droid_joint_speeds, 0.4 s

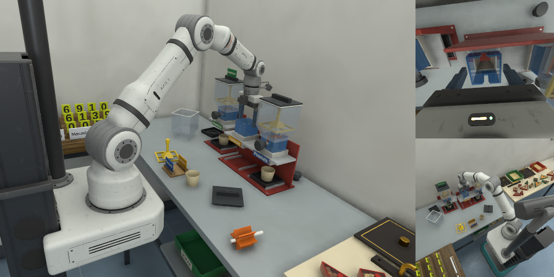R joints -17 40 76 0 64 17, 670 180 209, 0 0 -100, -1 -100 0, 84. Torso joints 454. Base. Camera -104 -694 585, 51 77 -38, 85 -52 7

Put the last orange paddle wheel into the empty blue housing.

[0.05, -0.37, 0.13, 0.00, 0.24, 0.48, 0.60, 0.000, 0.000, 0.000, 0.000]
